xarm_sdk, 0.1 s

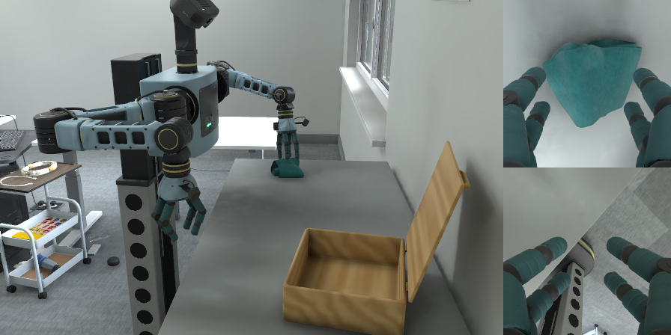R 169 -466 142, 0 0 -100, -70 -71 0, 33, tips 19 -25 131, 19 25 131, -19 24 131, -19 -24 131. L 310 360 71, 11 -23 -97, 42 -87 25, 78, tips 18 49 136, 19 -45 137, -19 -45 137, -19 46 137. Base. Camera 530 -1436 639, -19 93 -32, 98 19 -1
right.set_servo_cartesian([169.4, -465.6, 141.7, 180.0, -0.1, -44.5])
right.set_gripper_position(251)
right.move_thumb(19.0, -24.6, 131.1)
right.move_index(18.6, 24.5, 131.1)
right.move_middle(-18.6, 24.0, 130.6)
right.move_ring(-18.6, -24.2, 131.0)
left.set_servo_cartesian([310.2, 359.8, 71.4, 165.3, 0.1, 26.0])
left.set_gripper_position(590)
left.move_thumb(18.5, 49.0, 136.1)
left.move_index(18.6, -44.8, 136.5)
left.move_middle(-18.6, -45.4, 136.6)
left.move_ring(-18.6, 45.7, 136.9)
base.move(0.0, 0.0, 0.0)

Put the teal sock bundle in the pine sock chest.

right.set_servo_cartesian([169.5, -465.8, 141.6, 180.0, 0.0, -44.5])
right.set_gripper_position(253)
right.move_thumb(19.0, -25.4, 131.2)
right.move_index(18.6, 24.4, 131.1)
right.move_middle(-18.6, 24.6, 130.7)
right.move_ring(-18.6, -24.5, 131.0)
left.set_servo_cartesian([317.2, 347.4, 92.5, 175.8, -0.3, 21.6])
left.set_gripper_position(850)
left.move_thumb(18.5, 67.1, 130.8)
left.move_index(18.6, -67.2, 130.4)
left.move_middle(-18.6, -67.4, 130.4)
left.move_ring(-18.6, 67.2, 130.8)
base.move(0.0, -0.1, 0.0)
